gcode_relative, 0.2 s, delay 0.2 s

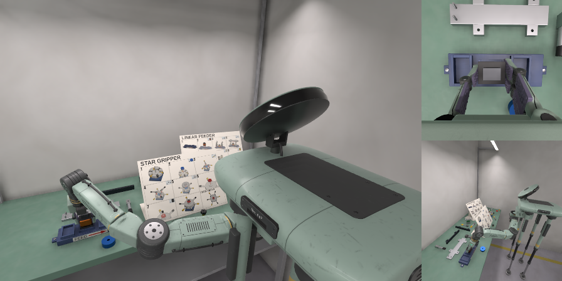R 630 564 931, 38 -1 -92, 0 -100 1, 47. Base. Camera -317 468 1580, 84 -44 -33, -46 -89 3

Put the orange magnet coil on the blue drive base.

G91 G1 X0.1 Y0.2 Z-0.8 A-0.1 B-0.2 C0.1 S61.8
